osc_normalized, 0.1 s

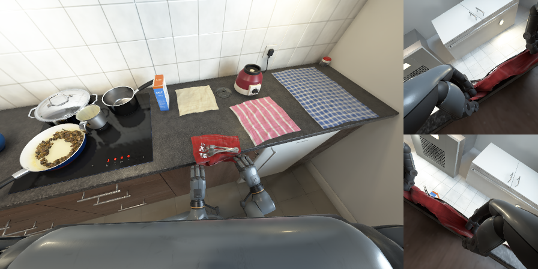R 404 -190 869, 87 35 -35, 32 12 94, 17, tips 17 30 123, 25 64 125, 6 64 125, -14 64 121. L 368 -1 868, 94 3 -34, -34 0 -94, 11, tips 17 -34 123, 25 -62 124, 6 -62 124, -14 -60 121. Base. Head -2 55. Camera 122 -2 1520, 57 -2 -82, -3 -100 0

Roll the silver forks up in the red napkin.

[-0.033, -0.005, -0.006, 0.000, 0.000, 0.000, 0.40, 0.000, 0.000, 0.000, 0.001, 0.006, 0.000, 0.000, 0.000, 0.000, -0.001, 0.011, 0.000, -0.038, -0.002, -0.010, 0.000, 0.000, 0.000, 0.45, 0.001, 0.028, 0.000, 0.001, -0.027, -0.001, 0.000, -0.034, -0.001, -0.001, -0.028, 0.000, 0.000, 0.000, 0.000, 0.000, 0.000]
